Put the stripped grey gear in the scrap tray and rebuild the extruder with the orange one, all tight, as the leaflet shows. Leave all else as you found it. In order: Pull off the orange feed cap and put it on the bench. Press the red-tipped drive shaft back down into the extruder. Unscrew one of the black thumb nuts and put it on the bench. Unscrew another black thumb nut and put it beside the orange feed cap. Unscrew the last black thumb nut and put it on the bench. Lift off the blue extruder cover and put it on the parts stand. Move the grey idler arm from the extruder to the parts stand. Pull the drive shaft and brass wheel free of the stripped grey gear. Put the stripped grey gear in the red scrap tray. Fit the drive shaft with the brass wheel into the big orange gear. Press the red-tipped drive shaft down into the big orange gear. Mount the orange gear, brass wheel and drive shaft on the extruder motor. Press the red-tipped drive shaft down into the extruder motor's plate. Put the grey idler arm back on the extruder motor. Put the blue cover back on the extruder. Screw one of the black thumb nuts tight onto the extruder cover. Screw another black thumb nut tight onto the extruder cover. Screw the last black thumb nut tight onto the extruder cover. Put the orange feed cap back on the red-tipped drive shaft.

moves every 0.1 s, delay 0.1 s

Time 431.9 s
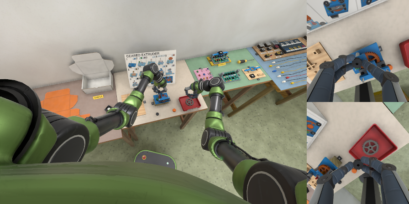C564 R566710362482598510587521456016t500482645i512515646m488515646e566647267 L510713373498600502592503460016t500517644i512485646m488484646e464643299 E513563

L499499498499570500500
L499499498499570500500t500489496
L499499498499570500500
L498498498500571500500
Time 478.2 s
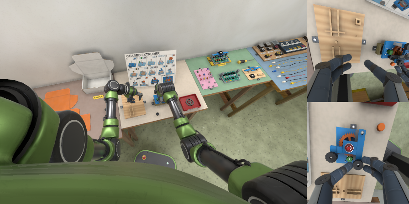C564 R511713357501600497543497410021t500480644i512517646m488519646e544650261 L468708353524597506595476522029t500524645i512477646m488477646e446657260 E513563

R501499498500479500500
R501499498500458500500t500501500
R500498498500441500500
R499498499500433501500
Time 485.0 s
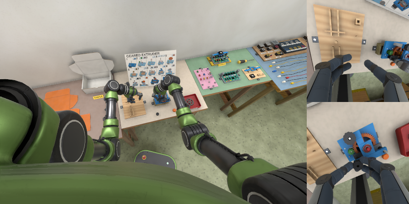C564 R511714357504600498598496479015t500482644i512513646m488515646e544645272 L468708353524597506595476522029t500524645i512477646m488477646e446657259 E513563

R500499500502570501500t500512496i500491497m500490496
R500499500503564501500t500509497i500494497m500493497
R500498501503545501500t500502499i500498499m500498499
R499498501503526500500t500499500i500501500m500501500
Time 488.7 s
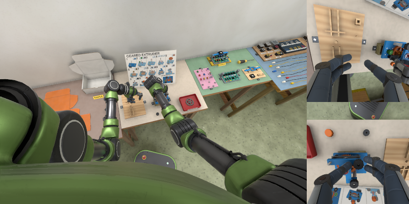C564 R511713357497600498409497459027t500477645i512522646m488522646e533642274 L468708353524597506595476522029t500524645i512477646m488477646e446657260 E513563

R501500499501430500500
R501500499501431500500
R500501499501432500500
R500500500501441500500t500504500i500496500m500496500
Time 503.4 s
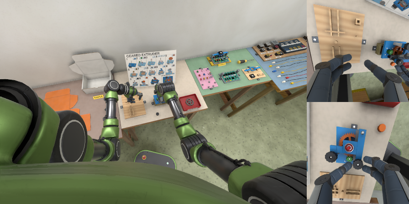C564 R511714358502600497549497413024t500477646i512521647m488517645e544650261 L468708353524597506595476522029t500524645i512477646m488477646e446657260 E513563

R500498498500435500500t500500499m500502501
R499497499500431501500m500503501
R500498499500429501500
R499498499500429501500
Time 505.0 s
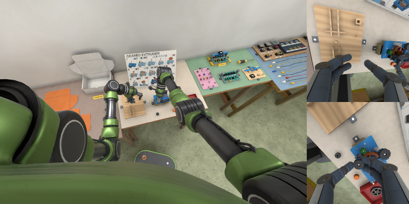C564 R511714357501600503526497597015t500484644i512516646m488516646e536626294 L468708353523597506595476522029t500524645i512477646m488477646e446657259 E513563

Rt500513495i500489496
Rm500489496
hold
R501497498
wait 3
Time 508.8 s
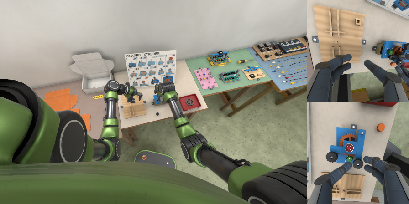C564 R511713358501600497543497410027t500477645i512522646m488522646e544650261 L468708353523597506595476522029t500524645i512477646m488477646e446657260 E513563

R511480494501493500500 L523494490500499501500
R523480488500486500500 L539494483499499504500
R534486483500480500500t500496500i500504500m500504500 L550496478498498506500t500501500i500499500m500499500
R542494480500476500500 L557498475498498507500
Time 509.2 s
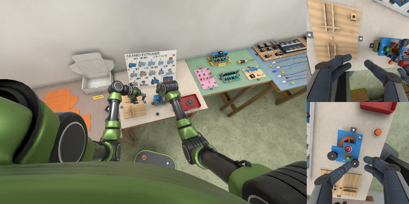C564 R515708355502600498551497414027t500477645i512522646m488522646e546651258 L476707350521598505595478523029t500524645i512477646m488477646e447657257 E513563

R545498479500475501500m500503500 L560499474498497508500
R546500479500475501500 L560500474498497508500t500501500m500499500
R545502479500474501500 L558503475498497507500
R539512481500474500500 L549515479498497507500
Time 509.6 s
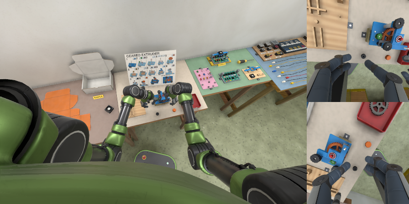C564 R531707348501600499576498435035t500473645i512525646m488525646e552654251 L497707341510599503596489526032t500525646i512476647m488476647e446657253 E513563

R532524485500474500500 L537528483498498506500
R522537489500474500500 L523539489498498506500
R513543494500475500500 L512543494498498506500
R506544497500476500500 L505542498499498505500
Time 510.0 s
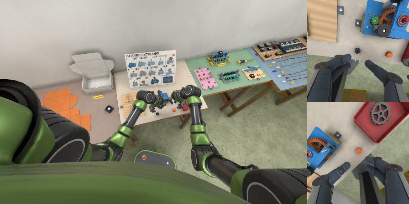C564 R540718344501600499592498460035t500473645i512525646m488525646e554654252 L506718336502600500596498529032t500525646i512476647m488476647e448657255 E513563

R502541498500478500500 L502537499499498504500
R500527499501485500500 L500525499500499503500
R500514498
hold
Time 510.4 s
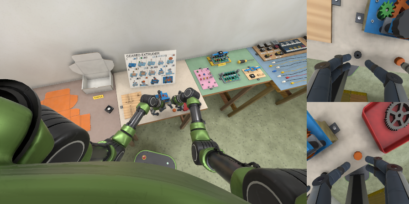C564 R541728344501600500598498478035t500473645i512525646m488525646e555653255 L507728336498600499595502531032t500525646i512476647m488476647e449657256 E513563

hold
hold
L500499499
hold
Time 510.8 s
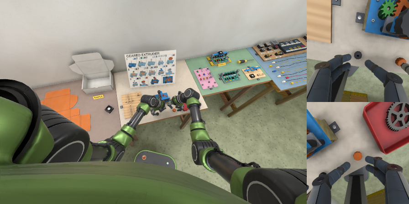C564 R541729344501600500598499479035t500473645i512525646m488525646e555653256 L507728336498600500595502531032t500525646i512476647m488476647e449657257 E513563

hold
hold
R500508501 L500509500
R500517502 L500517500
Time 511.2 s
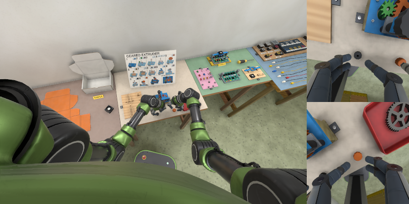C564 R541729344502600500598499479035t500473645i512525646m488525646e555653256 L507728336498600500595502531032t500525646i512476647m488476647e449657257 E513563

R500522503 L500522501
R500521502 L500520501
R500517502 L500518500
R500514500 L500515499
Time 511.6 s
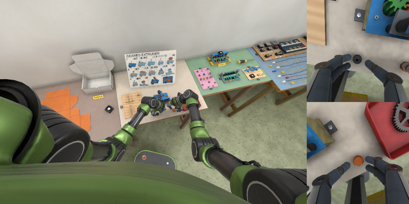C564 R541736345501600500598499479035t500473645i512525646m488525646e555651259 L507736337498600500595502531032t500525646i512476647m488476647e450657259 E513563

R499509499
L500504499
hold
R500500499t500504500i500497500m500496500 Lt500496500i500504500m500504500
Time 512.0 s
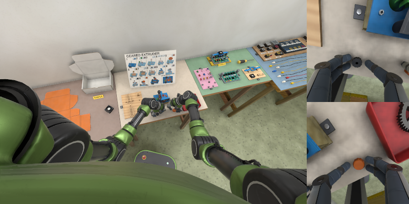C564 R541739345502600500598499479035t500474645i512525646m488525646e555651261 L507738337498600500595502531032t500525645i512476647m488476647e451657259 E513563

Rt500511500i500489500m500489500 Lt500495500i500505500m500510500
Rt500509500i500492500m500492500 Lt500495500m500505500
Rt500504499i500498500m500498500 Lt500495500i500505500m500505500
Rt500506498i500497499m500496499 Lt500495500i500505500m500504500
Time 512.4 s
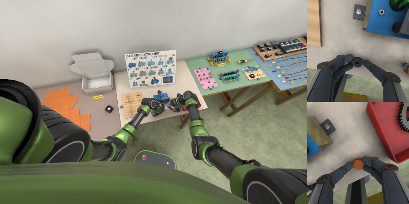C564 R541738345501600500598499479021t500480646i512518646m488519647e555651261 L507738337498600500595502531022t500521645i512481647m488482647e451657260 E513563

Rt500507497i500496498m500494498 Lt500495500i500505500
Ri500495499m500493498 Lt500497499i500501499m500502499
Ri500495499 Lt500494497i500503498m500504498
Lt500493497i500504498m500505498
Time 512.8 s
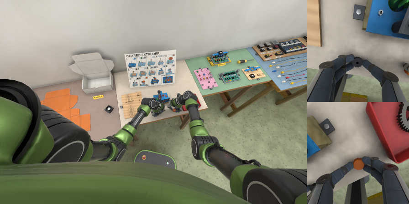C564 R541739345501600500598499479019t500482645i512518646m488519647e555651261 L507738337498600500595502531018t500518645i512483646m488484647e450657259 E513563

hold
Lt500494498i500506499m500507498
hold
hold
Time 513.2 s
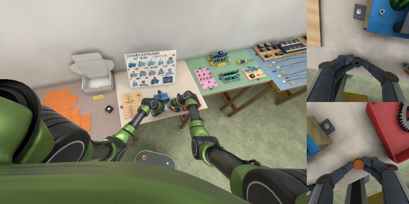C564 R541739345502600500598498479019t500482645i512518646m488519647e555651261 L507738337498600500595502531016t500517645i512484646m488484646e451657259 E513563

hold
R500498499 L500498499
R500494499 L500494499
R500489499 L500489499
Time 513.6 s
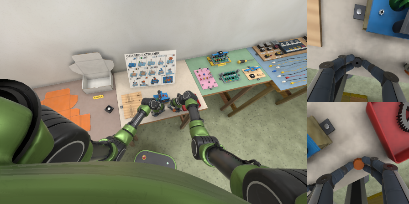C564 R541738345502600500598498479019t500482645i512518646m488519646e555651260 L507738337498600500595502531016t500517645i512484647m488484646e450657259 E513563

R500485499 L500485499
R500484499 L500484499
R500488498 L500488499
hold
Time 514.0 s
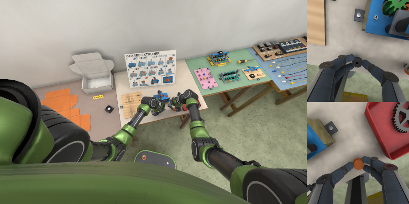C564 R541734345502600500598499479019t500482645i512518646m488519646e555652259 L507733337498600500595502531016t500517645i512484647m488484646e450657258 E513563

hold
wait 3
R499499499
hold
R498499500
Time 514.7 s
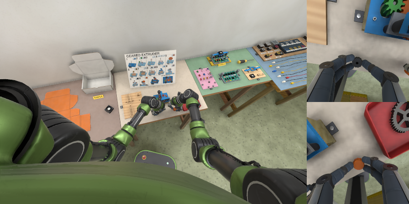C564 R541733345502600500598499479019t500482645i512518646m488519646e555652258 L507733337498600500595502531016t500517645i512484647m488484646e450657258 E513563

hold
hold
R500500499
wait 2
R500487499 L500486499500496500500
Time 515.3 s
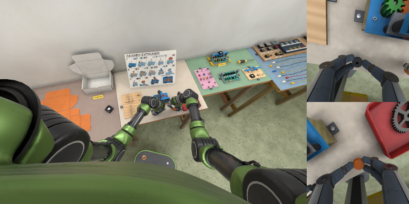C564 R540733345502600500598499479019t500482645i512518646m488519646e555652258 L507733337498600500595502531016t500517645i512484647m488484646e450657258 E513563

R500475499500502501500 L500471499500492500500
R501461499501504503500 L500456499500488500500
R503453500502506505500 L501448500500486501500
R509450504503508506500 L506444506500485501500
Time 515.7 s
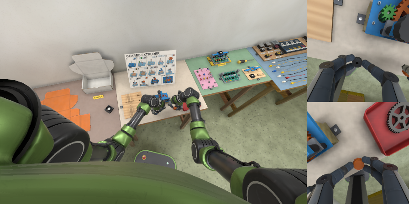C564 R540727345500600500597500477019t500482645i512518646m488519646e555652256 L507726337498600500593502537016t500517645i512484647m488484646e449657256 E513563

R518452510503508507500 L513447515500484501500
R530463519503509508500 L525462529500483501500
R541476527503509508500 L535479542500482501500
R548488532502510508500t500505499m500493497 L542492550500482502500
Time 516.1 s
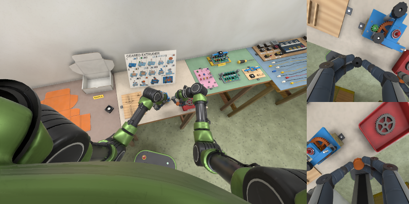C564 R545712349493600504595508469019t500482645i512518646m488519646e557653255 L511709342498600499585502553016t500517645i512484647m488484646e451657260 E513563

R550495533502510508500 L543498551500483501500
R544500529502509507500 L536504542501486501500
R536502522502507505500 L526508530501490500500
R522502513502504503500 L514508516501494500500
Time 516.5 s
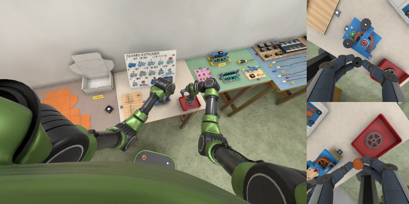C564 R562709359483598508589519458019t500481645i512517646m488518646e564648264 L525708358496600498572505570016t500517645i512484647m488484646e465652277 E513563

L506504506
hold
hold
hold
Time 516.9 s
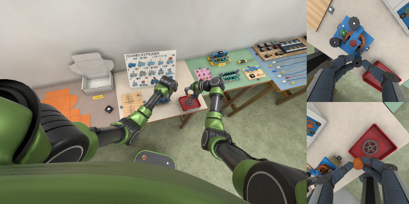C564 R566710362482598510587521456019t500481645i512517646m488518646e566647267 L528710361496600498569504572016t500517645i512484647m488484646e467651280 E513563

hold
hold
hold
Rm500495499
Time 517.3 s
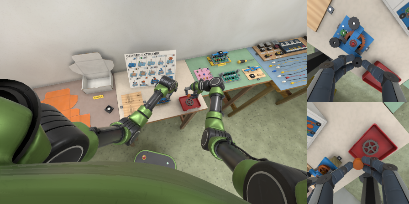C564 R566710362482598510587521456019t500481645i512517646m488518646e566647267 L528710361496600498569504572016t500517645i512484647m488484646e467651279 E513563

hold
Lt500495499i500506498
hold
hold
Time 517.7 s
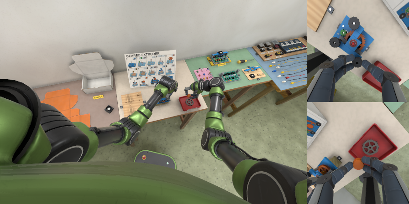C564 R566710362482598510587521456019t500481645i512517646m488518646e566647267 L528710361496600498569504572016t500517645i512484647m488484646e467651280 E513563

hold
L499499500
L498499500
hold
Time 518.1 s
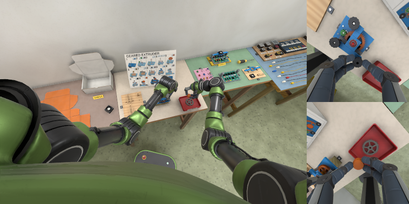C564 R566710362482598510587521456019t500481645i512517646m488518646e566647267 L528710361496600498569504572016t500518645i512485646m488485646e466651279 E513563

hold
hold
L500501499500500499500
L500503498501500498500
L500504498
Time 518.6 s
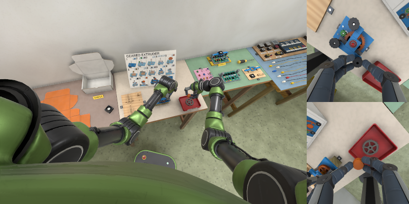C564 R566710362482598510587521456019t500481645i512517646m488518646e566647267 L528710362496600498569504572016t500518645i512485646m488485646e466651280 E513563

L499504498
hold
L499502499
hold
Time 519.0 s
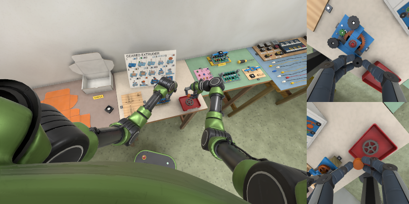C564 R566710362482598510587521456019t500481645i512517646m488518646e566647267 L528712361498600499569502572016t500518645i512485646m488485646e466651279 E513563

hold
hold
L499501499500500501500t500495499i500504499m500504499
L500503499501503501500t500498500i500501500m500501500
L500503499500520500500t500499500
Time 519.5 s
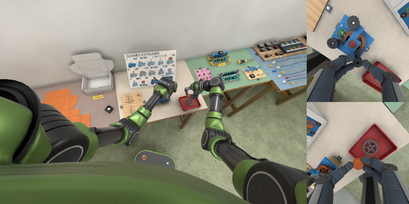C564 R566710362482598510587521456019t500481645i512517646m488518646e566647267 L528712361497600499569503572017t500519646i512484647m488485647e466651279 E513563

L499502499500540498500t500499500i500501500m500501500
L499501499499557497500
L499501499499566498500
L500500499499570498500
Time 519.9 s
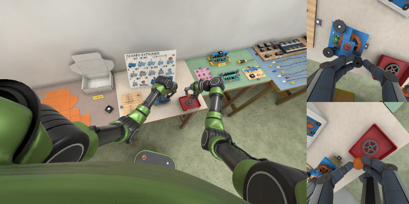C564 R566710362482598510587521456019t500481645i512517646m488518646e566647267 L528713361497600500593502536018t500519646i512484647m488485647e466650282 E513563

L500500499499571499500t500498499
L500500498499571498500
L500500498499571499500t500497499
L499499498499571499500i500502499
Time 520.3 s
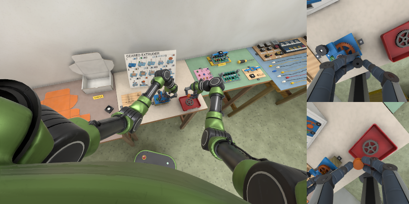C564 R566710362482598510587521456019t500481645i512517646m488518646e566647267 L528713361498600501586502450018t500519646i512484647m488484647e471643295 E513563

L499499498499571500500m500502499
L499499498499571500500t500497499
Rt500506498i500495498m500494498 L499499498499571500500
L498499498499571500500
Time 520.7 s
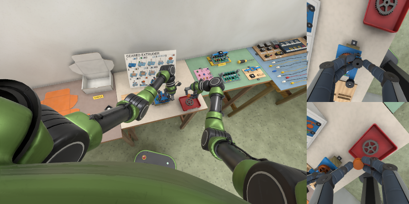C564 R566710362482598510587521456019t500481645i512517646m488518646e566647267 L528713361500600502533502406017t500519646i512485646m488485646e477635304 E513563

L498499498499571501500
L498499498499571501500t500496499
L498499498500571501500
L498499498500571501500m500502500
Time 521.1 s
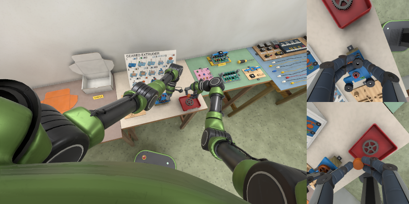C564 R566710362482598510587521456019t500481645i512517646m488518646e566647267 L528713361501600501455502411017t500519645i512485646m488485646e487624311 E513563

L498499498500571501500
L497499499501571501500t500495499i500502500m500503500
L498499500501571501500m500503499
L498499500501571501500
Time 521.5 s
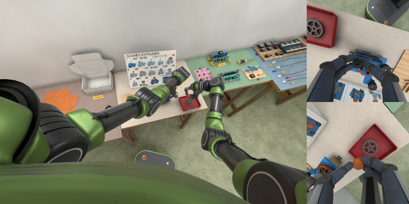C564 R566710362482598510587521456019t500481645i512517646m488518646e566647267 L527713361502600500402502479017t500519646i512485647m488485647e490629302 E513563

L499500500501571501500t500495499i500502499
L499500500501571501500m500504499
L499500500502571500500
L499500500502571500500
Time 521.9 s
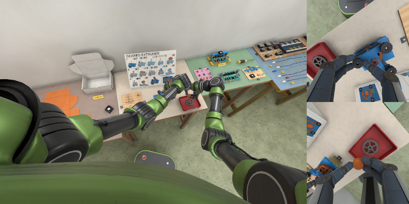C564 R566710362482598510587521456019t500481645i512517646m488518646e566647267 L528713361501600498412502547017t500519646i512485646m488485647e485638294 E513563

L500500500502572500500
L500500500502572500500
L500500500501571499500t500494498
L500500499501570499500
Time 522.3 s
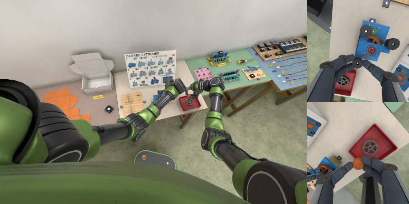C564 R566710362482598510587521456019t500481645i512517646m488518646e566647267 L528713361500600498473502596017t500519646i512485646m488485647e475647283 E513563

L500500500501568499500t500496498i500501499m500503498
L501500500502554499500t500501499i500495500m500498499
L500500500502533498500t500502499i500495500m500497499
L500499500t500503499i500494500m500496499
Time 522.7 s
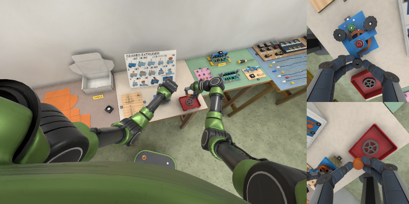C564 R566710362482598510587521456019t500481645i512517646m488518646e566647267 L528714361499600499546502589020t500519645i512482646m488483646e467651278 E513563

L500499500501505499500t500503500i500497500m500496500
hold
Lt500502501m500497501
L499499499
